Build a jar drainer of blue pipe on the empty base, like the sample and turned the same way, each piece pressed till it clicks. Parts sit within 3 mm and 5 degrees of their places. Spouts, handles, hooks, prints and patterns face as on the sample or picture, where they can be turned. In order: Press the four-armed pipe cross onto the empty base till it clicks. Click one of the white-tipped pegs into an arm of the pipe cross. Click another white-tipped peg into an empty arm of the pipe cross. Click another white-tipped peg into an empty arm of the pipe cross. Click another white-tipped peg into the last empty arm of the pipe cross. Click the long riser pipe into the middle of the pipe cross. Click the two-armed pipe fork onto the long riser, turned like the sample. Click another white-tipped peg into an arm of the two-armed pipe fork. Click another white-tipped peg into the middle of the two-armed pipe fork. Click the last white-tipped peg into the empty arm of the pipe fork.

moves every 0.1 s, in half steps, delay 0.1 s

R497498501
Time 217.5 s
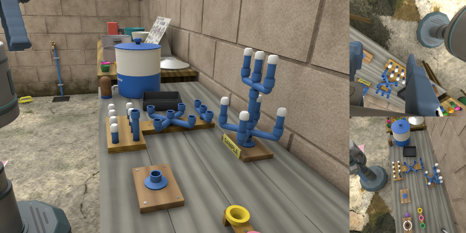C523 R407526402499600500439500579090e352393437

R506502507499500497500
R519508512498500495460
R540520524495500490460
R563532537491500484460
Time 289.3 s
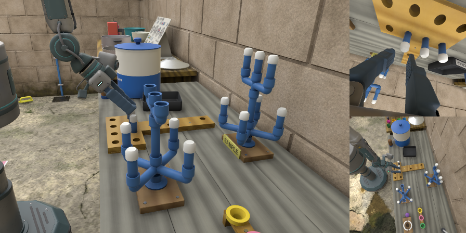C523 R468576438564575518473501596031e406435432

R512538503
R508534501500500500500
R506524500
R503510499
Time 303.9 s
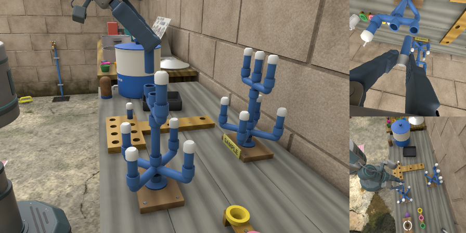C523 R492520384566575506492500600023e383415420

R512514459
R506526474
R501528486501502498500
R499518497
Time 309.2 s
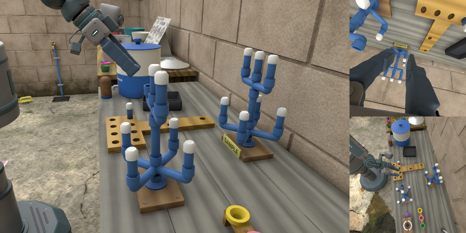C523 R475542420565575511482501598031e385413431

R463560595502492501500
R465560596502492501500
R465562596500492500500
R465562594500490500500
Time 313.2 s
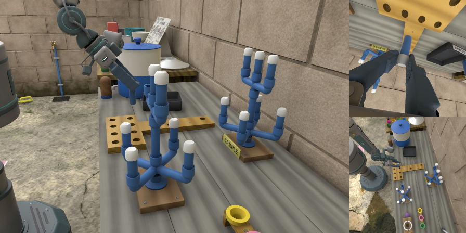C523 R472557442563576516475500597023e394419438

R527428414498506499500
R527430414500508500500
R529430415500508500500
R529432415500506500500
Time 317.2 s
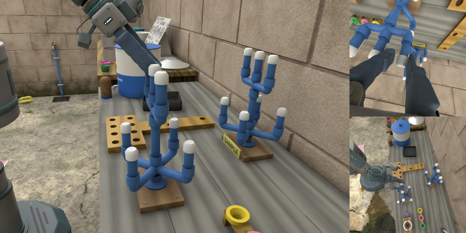C523 R491533389564576508488500599031e387420419

R490482503
R486468503
R480454503
R474446501
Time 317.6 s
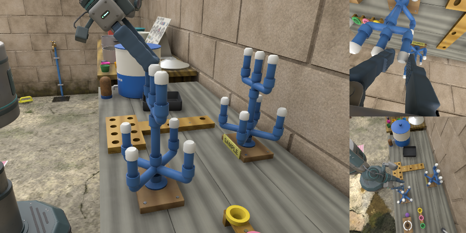C523 R489528389564576508489499599031e384416420

R462446498
R448454495
R438464495
R436472494
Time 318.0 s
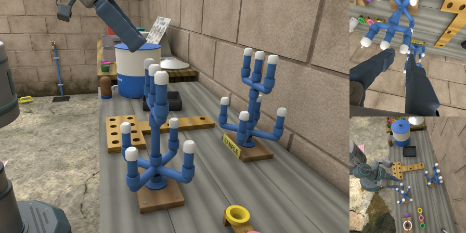C523 R482519388565576508489500599031e378411422

R446482496
R460488497
R479494498
hold
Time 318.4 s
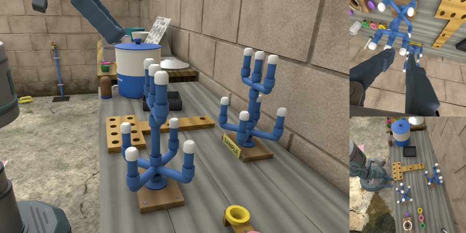C523 R472516387565576508489499599031e371405423

hold
hold
hold
hold
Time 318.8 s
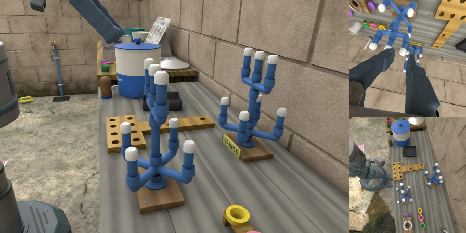C523 R472516387564576508488499599031e370405423

hold
R496498500
hold
hold
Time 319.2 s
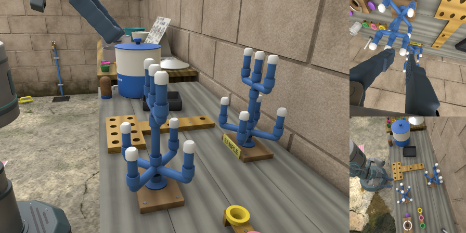C523 R472516387564576508488499599031e370405423

hold
hold
hold
hold
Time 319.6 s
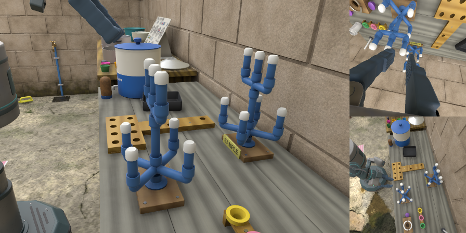C523 R472516387564576508488499599031e370405423

done
